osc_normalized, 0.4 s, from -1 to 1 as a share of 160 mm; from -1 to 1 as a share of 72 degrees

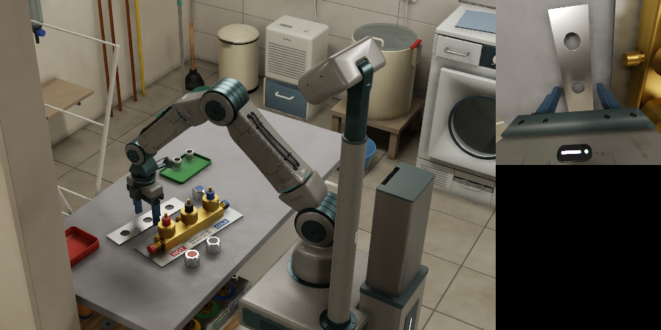R 596 57 25, -1 1 -100, -98 20 1, 71. Base. Camera -638 1404 1387, 46 -70 -55, -84 -55 0

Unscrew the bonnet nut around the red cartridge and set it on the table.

[-0.140, 0.069, 0.473, 0.001, -0.001, -0.124, -0.29, 0.000, 0.000, 0.000]
